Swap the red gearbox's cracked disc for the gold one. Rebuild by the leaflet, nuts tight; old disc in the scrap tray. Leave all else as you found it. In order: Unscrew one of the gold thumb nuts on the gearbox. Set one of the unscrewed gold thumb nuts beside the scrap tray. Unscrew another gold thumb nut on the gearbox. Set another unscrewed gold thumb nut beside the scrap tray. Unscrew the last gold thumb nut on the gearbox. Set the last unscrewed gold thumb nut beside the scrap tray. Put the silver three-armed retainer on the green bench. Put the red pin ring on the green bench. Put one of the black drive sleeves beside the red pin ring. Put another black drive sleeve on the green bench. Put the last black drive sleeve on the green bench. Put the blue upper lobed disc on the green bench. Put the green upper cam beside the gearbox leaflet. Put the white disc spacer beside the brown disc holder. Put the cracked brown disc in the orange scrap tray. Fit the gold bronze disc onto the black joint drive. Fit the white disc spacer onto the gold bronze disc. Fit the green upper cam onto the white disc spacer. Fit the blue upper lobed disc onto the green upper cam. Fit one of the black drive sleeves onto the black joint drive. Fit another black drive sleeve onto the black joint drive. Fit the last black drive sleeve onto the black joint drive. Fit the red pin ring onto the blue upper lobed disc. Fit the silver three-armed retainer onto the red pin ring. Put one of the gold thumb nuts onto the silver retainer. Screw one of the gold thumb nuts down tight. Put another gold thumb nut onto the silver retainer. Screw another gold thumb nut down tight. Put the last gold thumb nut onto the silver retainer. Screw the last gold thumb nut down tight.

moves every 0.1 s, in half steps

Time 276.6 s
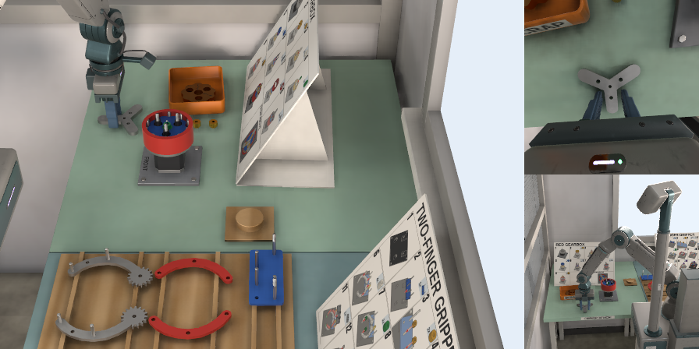C540 R423778626500600500500500400022e400649576

hold
hold
hold
R502500499500500500492
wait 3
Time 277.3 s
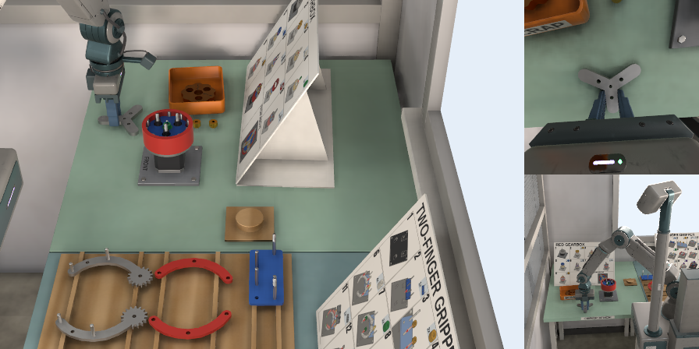C540 R423778626500600500500500400021e400649576

R500486500
R500468500500502500500
R503440496500508500500
R507416492500516500500
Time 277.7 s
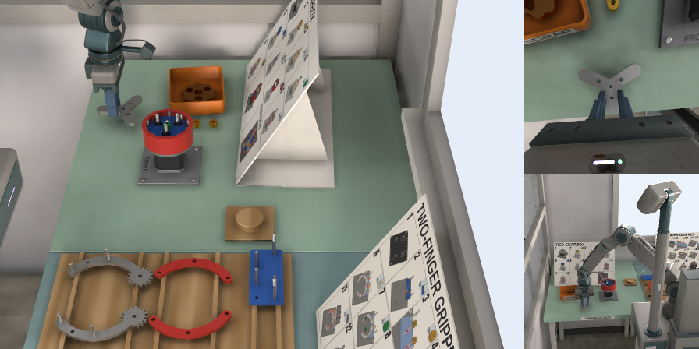C540 R423769626500600500496500400021e398645574

R513402482500522500500
R520402471500524500500
R532410458500526500500
R541420446500526500500
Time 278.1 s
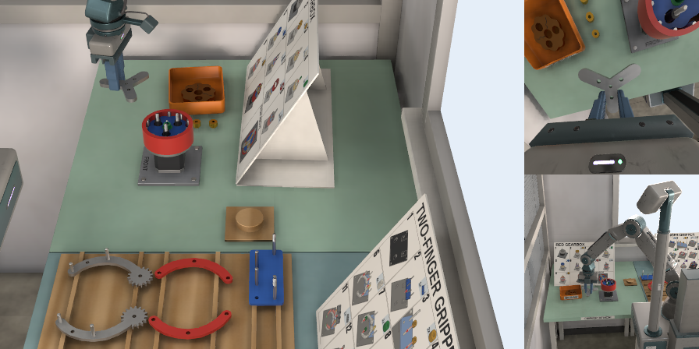C540 R429749619500600500477500403021e394633563

R550434434498524501500
R555448426498524501500
R561468421500526500500
R562486418500524500500
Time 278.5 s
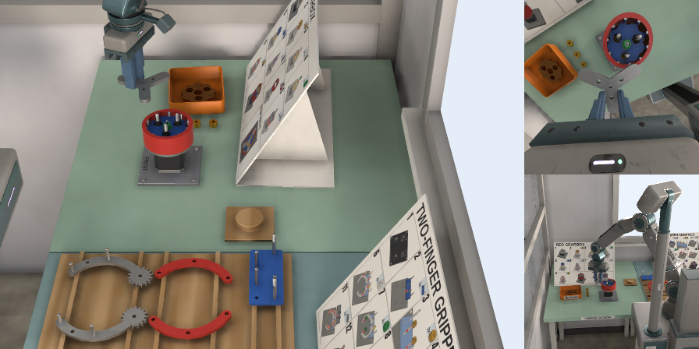C540 R441739603500600500460500409021e395626552

R561506421500522500500
R554522432500520500500
R537528455499512498500
R518526479
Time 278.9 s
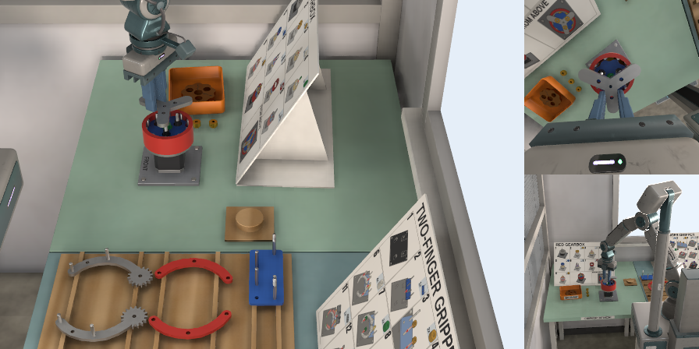C540 R451744590500600500449500414021e400626548

R503516494
R501506497500500500500
hold
hold
hold
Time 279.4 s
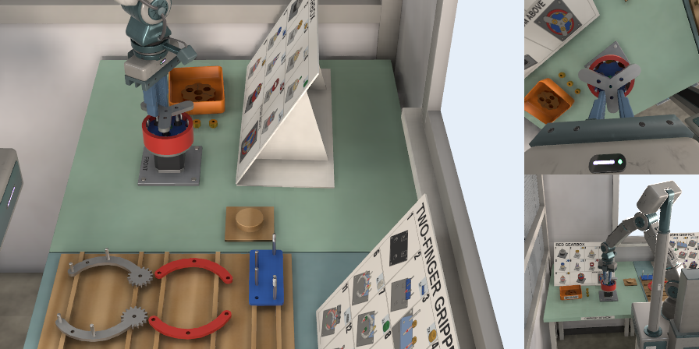C540 R451745590500600500449500414021e401626548

R500500500
R500506500
R499510503
R498510501
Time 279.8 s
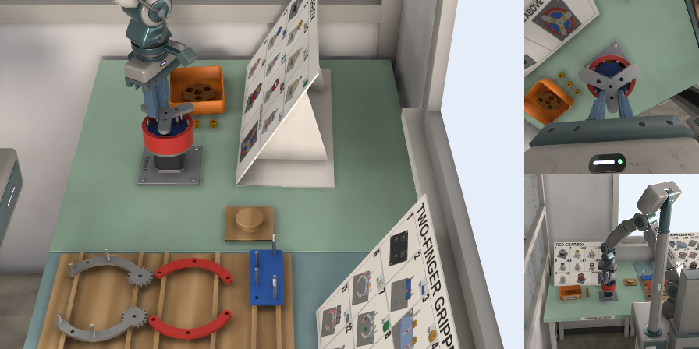C540 R451747590500600500449500414021e401627549

R500510500
R500510500
R500510500
R500510500
